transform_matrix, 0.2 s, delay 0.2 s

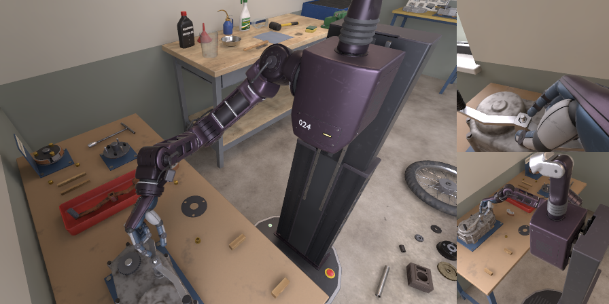R 554 -107 974, 4 68 -73, 100 -3 2, 13, tips 14 21 105, 13 56 105, 6 36 55, -9 35 48, -19 35 44. Base. Camera 614 199 1490, -52 -54 -66, -72 70 -1
matrix: 0.009 0.999 0.040 0.554 0.732 -0.033 0.680 -0.107 0.681 0.023 -0.732 0.974; gripper: 0.013; thumb: 0.014 0.021 0.105; index: 0.013 0.056 0.105; middle: 0.006 0.036 0.055; ring: -0.009 0.035 0.048; little: -0.019 0.035 0.044
base: 0.000 0.000 0.000

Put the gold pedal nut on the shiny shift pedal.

matrix: -0.161 0.987 -0.029 0.485 0.864 0.155 0.479 -0.129 0.477 0.052 -0.877 0.983; gripper: 0.012; thumb: 0.013 0.021 0.105; middle: 0.006 0.037 0.060; ring: -0.009 0.034 0.054; little: -0.018 0.033 0.049
